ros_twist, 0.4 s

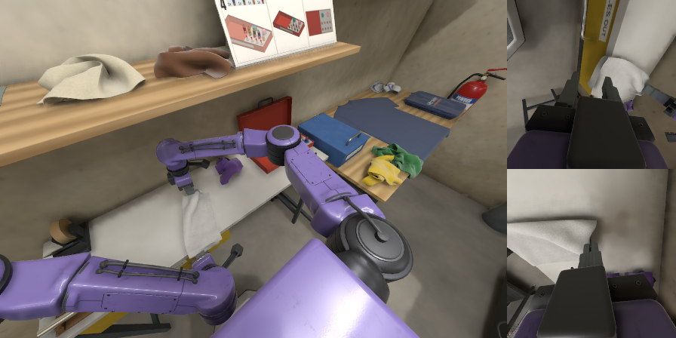R 569 -88 62, 0 0 -100, 98 -22 0, 2. L 311 -15 30, 58 0 -81, 81 -1 58, 45. Base. Head -38 48. Camera 112 -49 617, 53 -41 -74, -62 -79 0

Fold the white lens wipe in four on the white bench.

right_twist: {linear: {x: 0.017, y: 0.003, z: 0.002}, angular: {x: 0.00, y: 0.00, z: 0.02}}
right_gripper: {position: 0.000}
left_twist: {linear: {x: 0.012, y: -0.012, z: 0.024}, angular: {x: 0.08, y: 0.24, z: -0.46}}
left_gripper: {position: 0.044}
cmd_vel: {linear: {x: 0.000, y: 0.000}, angular: {z: 0.000}}
head: {pan: 0.00, tilt: 0.00}
